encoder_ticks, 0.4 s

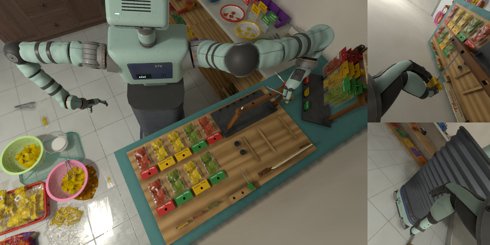R joints -29 95 -35 122 -81 41 40, 63 -379 711, 1 0 -100, -50 87 -1, 81, tips 13 -10 103, 18 89 104, 3 90 105. L joints 137 35 93 108 -50 -133 -113, 307 536 1163, 20 32 -93, -73 68 8, 18, tips 13 -24 104, 18 -55 106, 4 -55 105. Torso joints 220. Base. Camera 655 73 1749, -40 7 -91, 8 100 4
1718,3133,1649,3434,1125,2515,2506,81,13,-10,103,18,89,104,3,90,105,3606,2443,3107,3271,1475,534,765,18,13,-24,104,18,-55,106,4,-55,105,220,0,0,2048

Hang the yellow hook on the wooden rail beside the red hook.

1718,3133,1649,3434,1124,2515,2506,81,13,-10,103,18,89,104,3,90,105,3599,2557,3130,3240,1404,404,650,3,14,-31,103,18,-48,104,4,-54,104,220,0,0,2048
